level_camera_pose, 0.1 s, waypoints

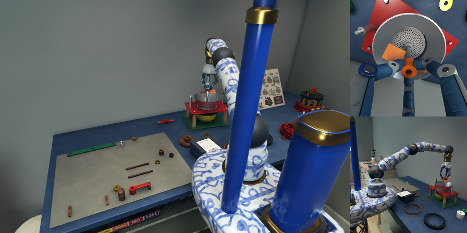R 200 450 1229, -1 100 0, -97 -1 -23, 16, tips 0 -16 145, 14 8 145, -14 9 146. Base. Camera 686, 0 47 88, 100 0 0
R550613557499600500403499477016t500500500i500500500m500500500 B500500500

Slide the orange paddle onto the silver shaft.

R550624557499600500402499478027t500530480i464480468m536479467 B500501500
